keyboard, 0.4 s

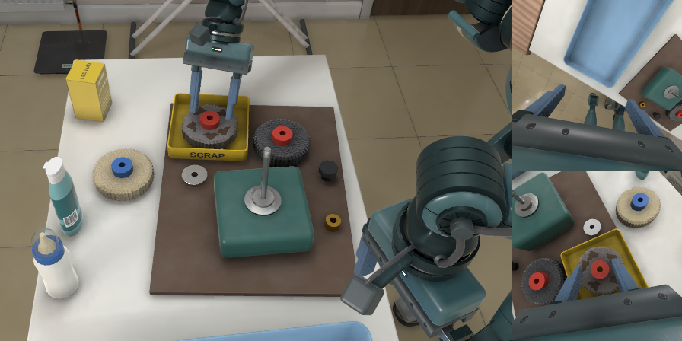R -43 732 754, -11 85 -51, -98 0 21, 54. L 169 551 278, 0 100 0, -42 0 91, 110. Base. Camera 804, 3 76 64, 100 -5 0

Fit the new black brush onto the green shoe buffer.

R> d77 r18 s19 e1 x1
